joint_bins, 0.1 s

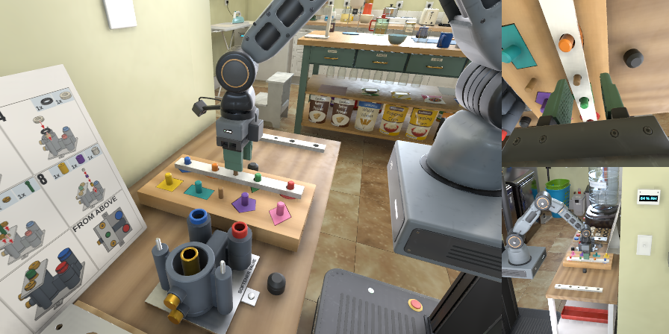R joints -15 34 104 0 42 15, 502 119 82, 0 0 -100, 0 -100 0, 40. Torso joints 511. Base. Camera 302 573 380, 30 -79 -54, -93 -36 2

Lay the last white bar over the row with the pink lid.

138 124 132 128 127 118 107 128 128 128 128
